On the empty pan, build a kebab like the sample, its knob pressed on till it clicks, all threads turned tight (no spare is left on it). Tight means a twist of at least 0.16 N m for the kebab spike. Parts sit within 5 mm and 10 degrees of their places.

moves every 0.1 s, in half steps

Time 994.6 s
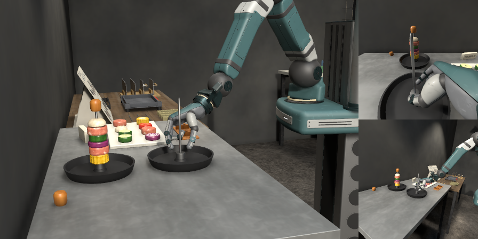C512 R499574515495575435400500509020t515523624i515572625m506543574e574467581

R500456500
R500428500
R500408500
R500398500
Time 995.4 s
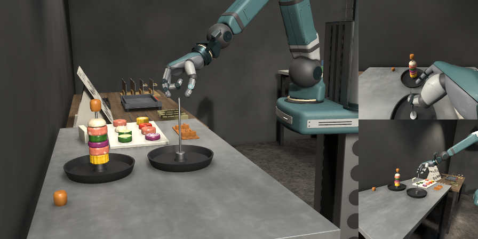C512 R498537519492575434401500511024t515520624i515575625m506544574e592455595

R479500582498518501500
R475524594496520501500
R476530595496520501500
R474530598498522501500
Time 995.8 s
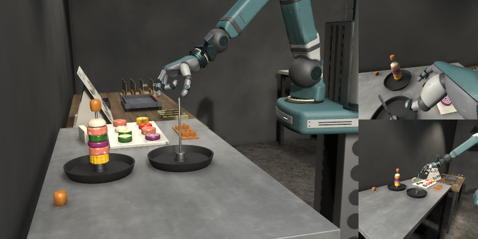C512 R493542539482573434404500526039t515510624i515583625m506544574e594454600

R474532598498522501500
R474532598496522501500
R475532600499522502500
R473532600499522502500
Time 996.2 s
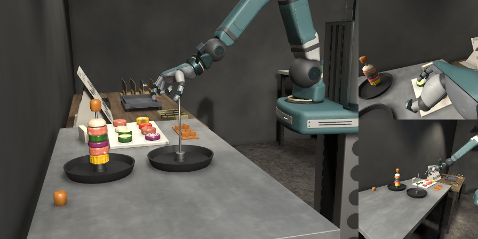C512 R487548560471572437409500542039t515510624i515583625m506544574e592454603

R473532600498524501500
R475532600498524501500
R477530599499524502500
R475530600497524503500
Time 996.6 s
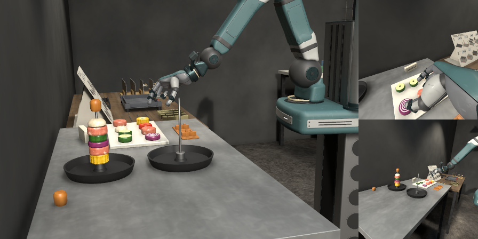C512 R481555581459570441418500557039t515510624i515583625m506544574e587455606

R475532600499524502500
R475532600499522502500
R475532600499522502500
R475532600499522502500
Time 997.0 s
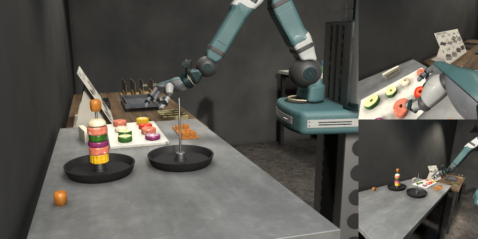C512 R476562602449568448429500570039t515510624i515583625m506544574e579458610

R474530598499522502500
R476530597499520502500
R479528593499520502500
R482522573499516502500
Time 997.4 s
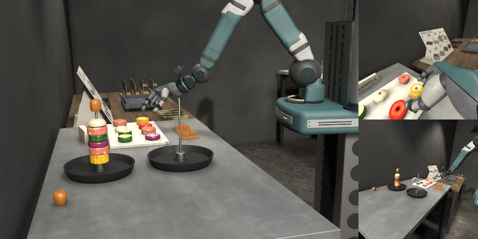C512 R470568622440566455440500580039t515510624i515583625m506544574e571463616

R489516551501510502500
R495508528500506500500
R498502515
R500500506
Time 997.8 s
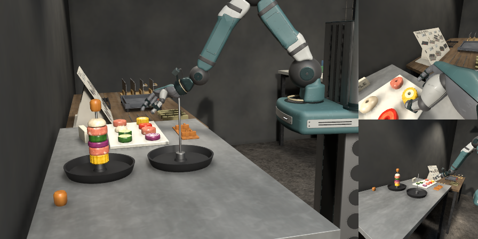C512 R469570627439566457443501582039t515510624i515583625m506544574e568465619

hold
hold
R490510494500498500500
R480522489
R478532487500498500500
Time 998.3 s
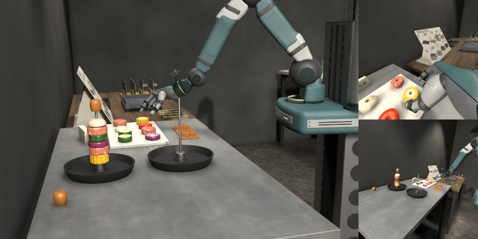C512 R467572626439566456442501582039t515510624i515583625m506544574e565466619

R481536491501498502500
R490534494
R495526497
R499514498500500500500
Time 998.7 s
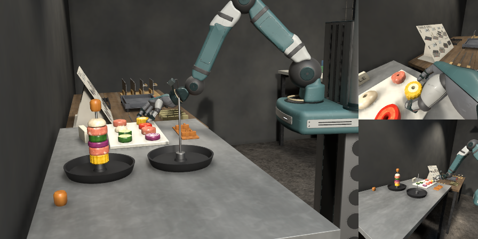C512 R464579625439566456441500581039t515510624i515583625m506544574e559471619

hold
hold
Rt501506500i500495500
hold
Ri500495500
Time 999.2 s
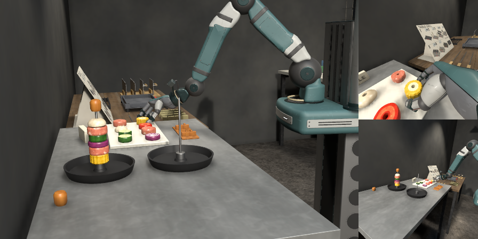C512 R464580624439566456441500581034t515513624i515580625m506544574e559472619

Rt500504500i500495500
Rt500503500i500495500
Rt500503500i500495500
Rt500501500i500499500
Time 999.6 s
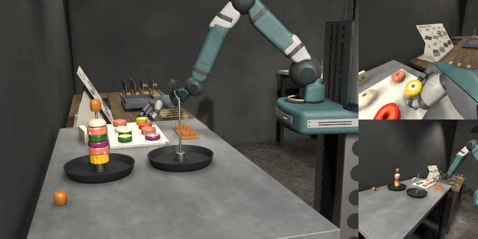C512 R464580624439566456441500581029t515516624i515576625m506544574e559472619

Rt500505499i500495499m500500499
Rt500509499i501491499m500500497
Rt500510499i501490499
Rt501511499i501489499m500500497
Rt501512498i501489498m500500497
Rm500500497
Rm500500497
hold
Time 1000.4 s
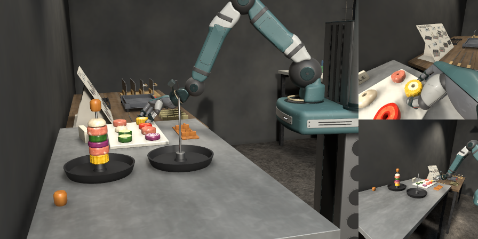C512 R464580624439566456441500581027t515517624i515574625m506544568e559472619

R500496500m500500497
R500476500
R502454493500498500500m500500497
R509436473500494500500
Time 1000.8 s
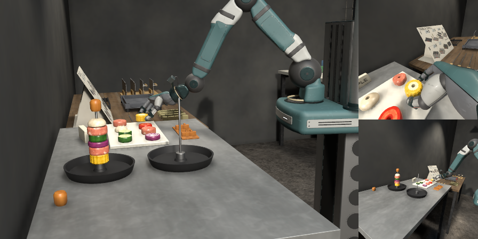C512 R464575624439566455441500581027t515517624i515575625m506544565e562469618

R515426448500490500500
R523438425500486500500m500501498
R528456410500482500500
R530466403499480498500
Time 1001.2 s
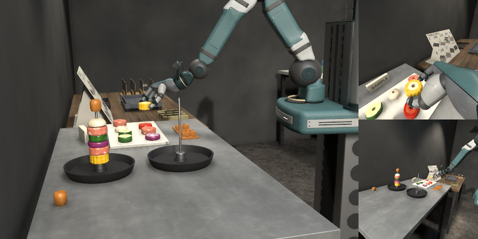C512 R469562609444566450433500574027t515518624i515575625m506545563e574461613

R529466401500480500500
R529464399500480500500
R530466397500478500500
R531466399500478500500
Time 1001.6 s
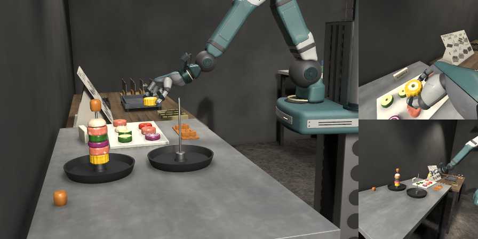C512 R476554588452566442422500563027t515518624i515575625m506545563e584456607

R531466399498478501500
R530466397498478499500
R528466397499478498500
R529466399500478500500
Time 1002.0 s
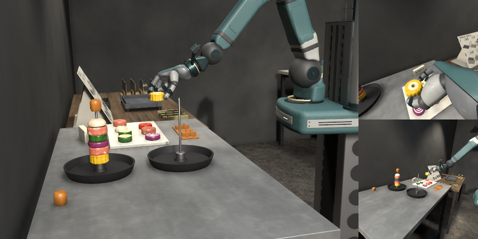C512 R483547566463566435413500550027t515518624i515575625m506545563e591454604

R531464399498478501500
R530464397498478501500
R531466399500478500500
R531466399500478500500
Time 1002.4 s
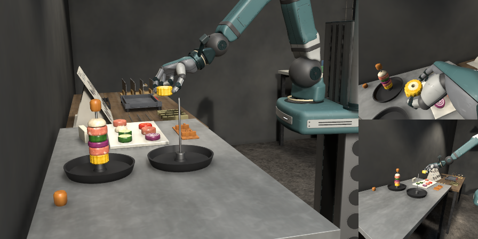C512 R490539545473566430406500535027t515518624i515575625m506545563e595453602

R530468397498478501500
R532478396498480501500
R531488401499480498500
R526498419500484500500
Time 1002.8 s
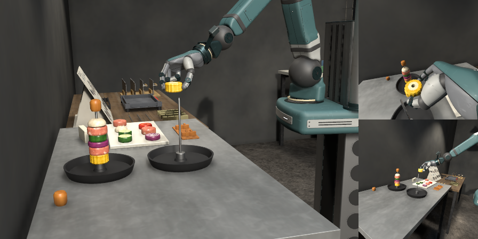C512 R496534523485566427402500521027t515518624i515575625m506545563e595454598

R517502441500488500500
R510502468
hold
R501500498498500501500
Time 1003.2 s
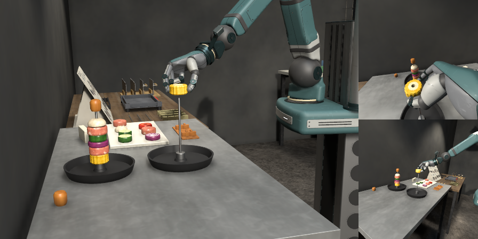C512 R499535515489566426401500515027t515518624i515575625m506545563e594455596

hold
R500500500
R501500502
R501508504
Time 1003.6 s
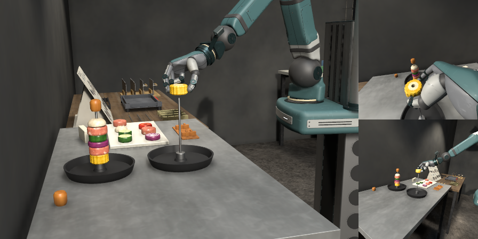C512 R499535515488566426401500515027t515518624i515575625m506545563e594455596

R501520504
R501528504
R501534502
R500548500
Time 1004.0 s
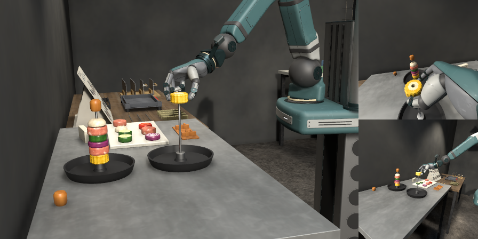C512 R499542516488566426401500516027t515518624i515575625m506545563e591456594

R500562500
R500576500
R501584502
R501586502
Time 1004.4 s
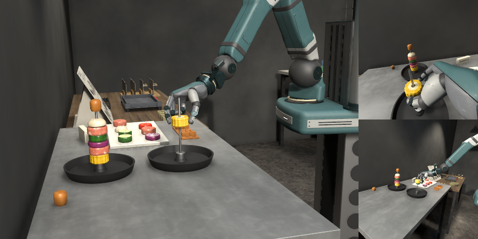C512 R499559515488566426401500515027t515518624i515575625m506545563e583460588

R499584502
R500572500
R500556500
R501538502
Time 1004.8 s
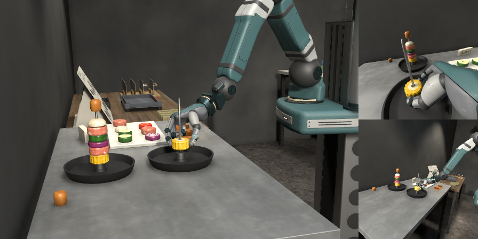C512 R499574515488566426401500515027t515518624i515575625m506545563e574467581

R499524502
R501512502
hold
R500500500
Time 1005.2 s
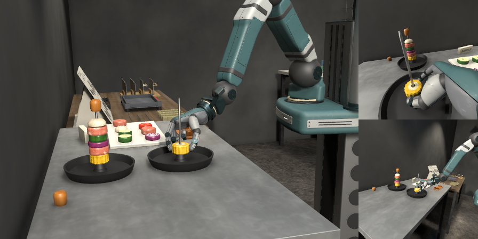C512 R499576516488566426401500516027t515518624i515575625m506545563e572469580

hold
Rt500508499i501491499
Rt500503500i500497500
Rt500499500i500501500
Rt500497500i500503500
Rt500495500i500505500
Rt500492500i500509500m500499505
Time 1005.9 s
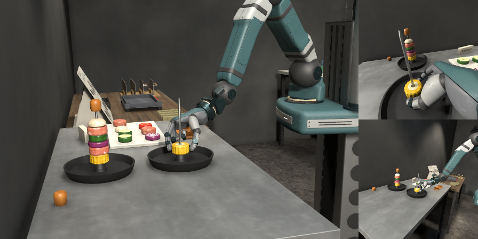C512 R499576516488566426401500516032t515514624i515578626m506545563e572469580

Rt500494500i500507500m500499506
Rt500497500m500501507
Ri500501500m500500506
Rm500500505
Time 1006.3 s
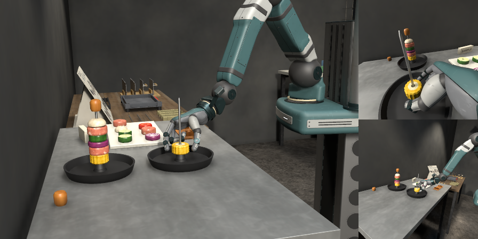C512 R499576515488566426401500516041t515509624i515584626m506544570e572469580

Rm500499504
hold
hold
R501478502
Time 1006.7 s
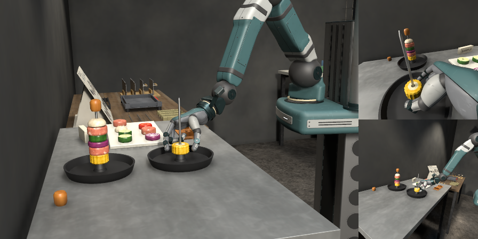C512 R499575516488566426401500516040t515509624i515585626m506543574e572469580

R501454502
R500426500
R500406500
R500398500
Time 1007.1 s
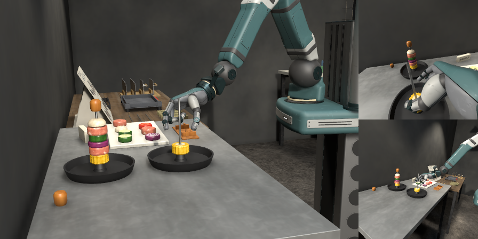C512 R499558516488566426401500516040t515509624i515585626m506543574e580462586

R501396502500500500500
R498398507500502500500
R494410518500504500500t500499500i500501500
R486456547500510500500
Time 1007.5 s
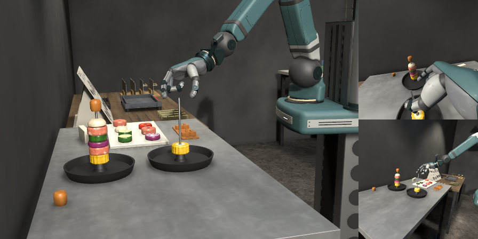C512 R498538519486566426402500518040t515509624i515585626m506543574e592455595

R477506577500514500500
R474534588500518500500
R473542592500518500500
R473542592502518499500
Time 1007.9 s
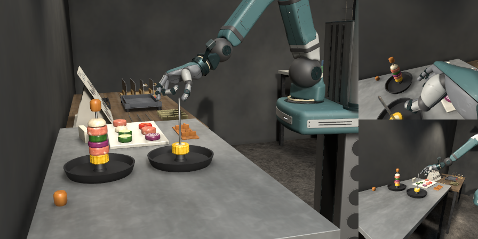C512 R493545538477566428405500531041t515508624i515585626m506543574e592455599

R471542593502518499500
R472544595500520500500
R473544594500520500500
R473542592502520499500
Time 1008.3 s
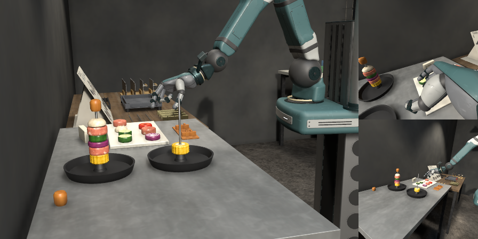C512 R486554558467566433410500544041t515508624i515585626m506543574e587456601

R473542592502520499500
R472542595500520500500
R472542595500520500500
R473542592502520499500
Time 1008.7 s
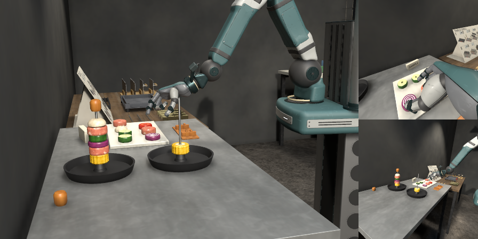C512 R480564578458566438418501557041t515508624i515585626m506543574e579459604

R476540587502518499500
R482530571500514500500
R486520549501510502500
R493512527
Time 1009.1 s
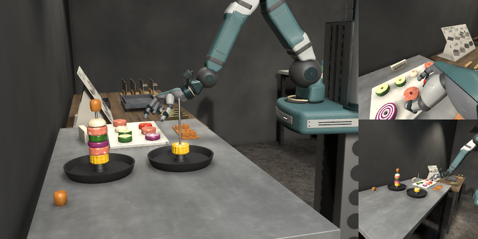C512 R476570590452567443424500565041t515508624i515585626m506543574e572462607

R495504514500502500500
hold
hold
hold
R492510492500498500500
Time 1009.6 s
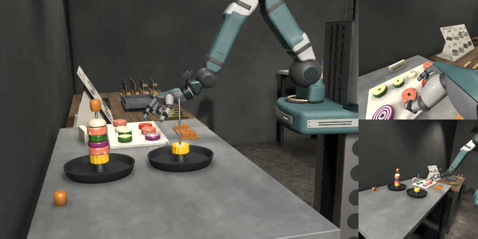C512 R476570591451567443424500565041t515508624i515585626m506543574e571462607

R484522486
R481532484500496500500
R486536487
R492534492
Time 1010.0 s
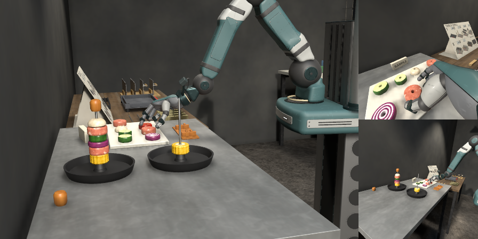C512 R473576588453567442423500564041t515508624i515585626m506543574e564467606

R495526497
R500514500
R502504499
hold
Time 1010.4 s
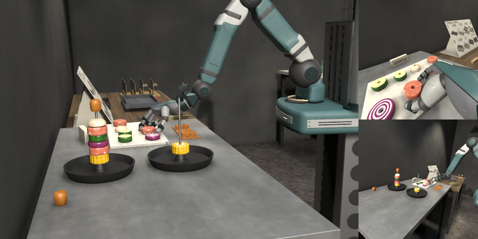C512 R472580588453567442423500563041t515508624i515585626m506543574e561469605

Rt500505500i500496500
hold
Ri500496500
Rt500504500i500495500
Ri500495500
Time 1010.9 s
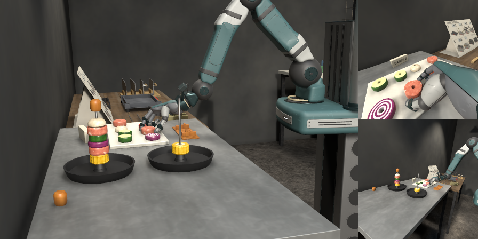C512 R472580588453567442423500563034t515513624i515581626m506543574e561469605

Rt500503500i500495500
Rt500504500i500498500
Rt500502500i500497500
Rt501506499i501493499m500500498
Rt501510499i501489498m500500497
Rm500500497
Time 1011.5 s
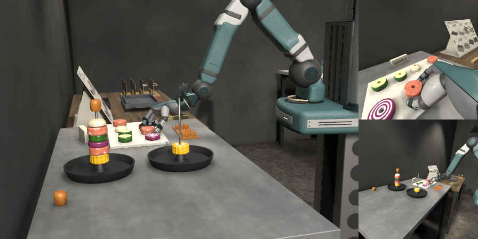C512 R472580588453567442423500563030t515515624i515576625m506544572e561469605

Rt501511499i501489499m500500497
Rm500500497
Rm500500497
Rm500500497
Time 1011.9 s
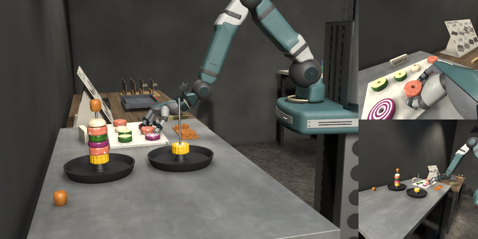C512 R472580588453567442423500563029t515516624i515575626m506544569e561469605

R500496500
R500480500m500500497
R501460498
R506438484500496500500t500511498i501490498m500500497
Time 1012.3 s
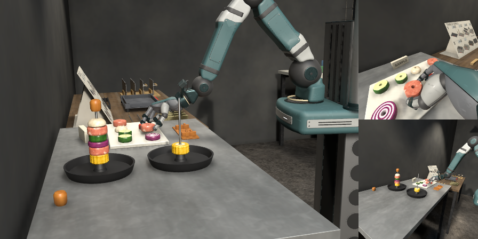C512 R472576588453566442423500563029t515516624i515575626m506544565e565467606

R513424465500492500500
R520430443500488500500
R526444427500484500500t501511499m500501499
R528452420500482500500
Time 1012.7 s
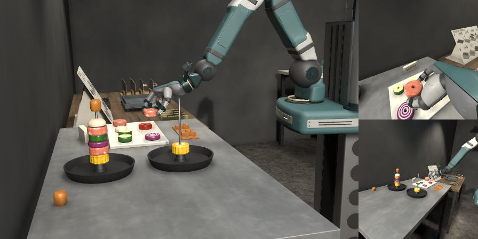C512 R476561576458567439418500557028t515516624i515575625m506544563e577459604

R530452418500482500500
R529452416500482500500
R529454414500482500500
R529456414500482500500
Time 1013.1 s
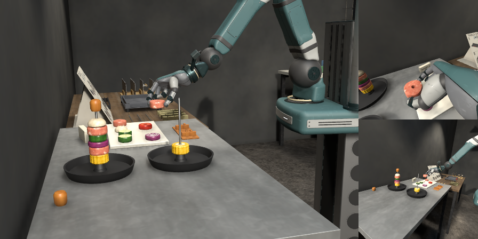C512 R483551559466567434411500545029t515516624i515575625m506545563e587456602

R529454416500482500500
R531452415500482500500
R531454415499482498500
R531456413498482501500
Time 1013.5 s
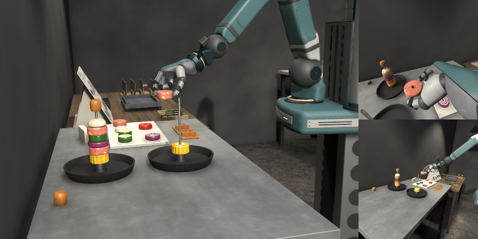C512 R490541540476567430405500532029t515516624i515575625m506545563e593454600

R531462413498482501500
R532472411500482500500
R532484413500482500500
R527496431500486500500
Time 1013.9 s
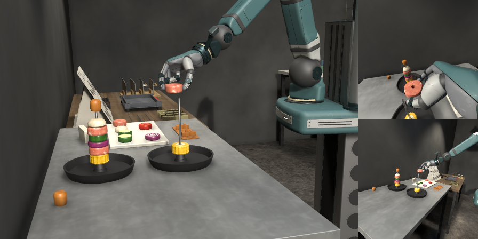C512 R496535522486567427402500519029t515516624i515575625m506545563e594454598

R518502452498490501500
R510502475
R504500491
hold
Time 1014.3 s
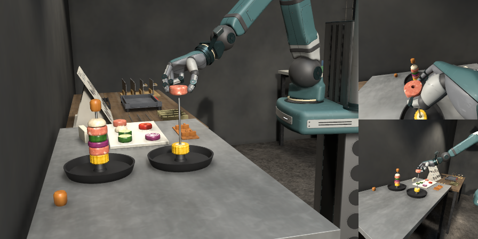C512 R499535515489567426401500515029t515516624i515575625m506545563e593455596

hold
R503510503
R503520505
R501528504
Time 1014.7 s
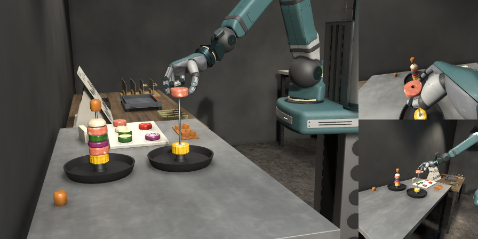C512 R499537516489567426401500515029t515516624i515575625m506545563e593455595

R501538502
R501556502
R501570502
R500584500
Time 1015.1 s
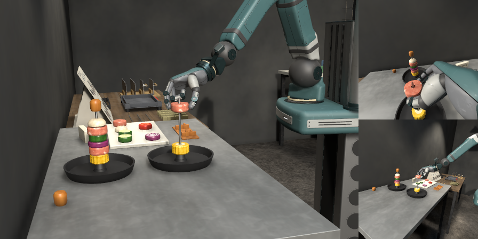C512 R499549516489567426401500515029t515517624i515576625m506545563e587457591

R500588500
R501580502
R501566502
R499546502
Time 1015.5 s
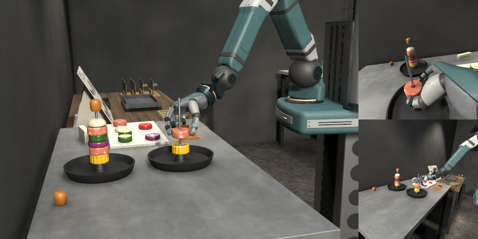C512 R499566516489567426401500515029t515517624i515576625m506545563e577464584

R498528501
R501512502
hold
R501500502
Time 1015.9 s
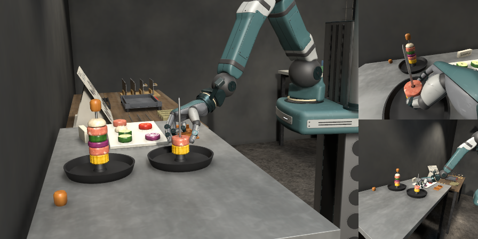C512 R499570516489566426401500515029t515517624i515576625m506545563e575466582

hold
R500500500t501508499i501492499
Rt500503500i500497500
Rt500499500i500501500
Rt500497500i500503500
Rt500495500i500505500
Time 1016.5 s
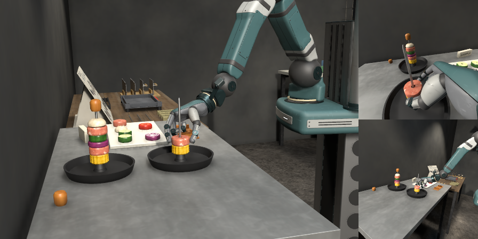C512 R499570516489567426401500515032t516514625i515578625m506545563e575466582

Rt499490500i500510500m500499505
Rt499493500i500508500m500498507
Rt500496500m500499509
Ri500501500
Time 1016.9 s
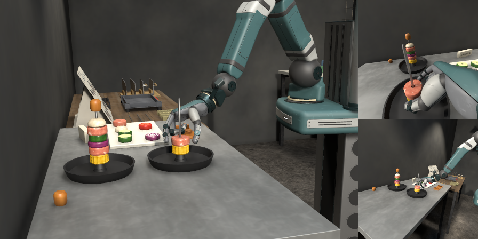C512 R499570516489567426401500515043t515507625i515587625m506543571e575466582

Rm500501504
hold
hold
R500478500m500500501
R500454500
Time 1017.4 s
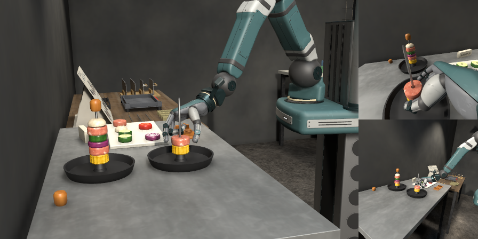C512 R499568516489567426401500515044t515507625i515587626m506544574e576465583

R501426502
R500406500
R500398500
R499402504t500499500
